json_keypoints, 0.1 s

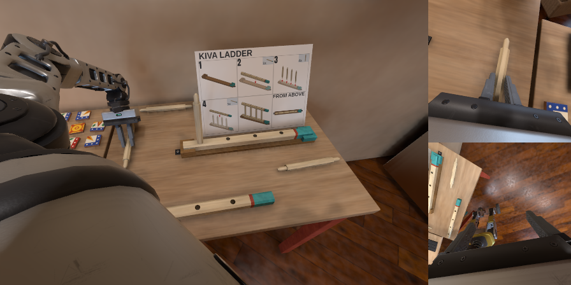R 358 -298 526, 0 0 -100, 0 -100 0, 110. L 225 566 21, -37 -44 -82, -76 65 0, 20. Base. Head 40 50. Camera 99 50 533, 49 41 -77, 64 -77 0
{"right": {"points": [358.0, -298.1, 645.6, 358.0, -233.1, 525.6, 357.9, -363.1, 525.6]}, "left": {"points": [269.2, 619.3, 119.0, 209.6, 579.2, 20.8, 240.2, 553.4, 21.0]}, "base": [0.0, 0.0, 0.000], "head": [0.697, 0.871]}

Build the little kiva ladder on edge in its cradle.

{"right": {"points": [357.8, -298.3, 645.7, 357.8, -233.3, 525.7, 357.8, -363.3, 525.7]}, "left": {"points": [270.9, 617.2, 148.3, 218.9, 570.1, 50.4, 234.2, 557.3, 50.4]}, "base": [0.0, -0.1, 0.000], "head": [0.695, 0.870]}
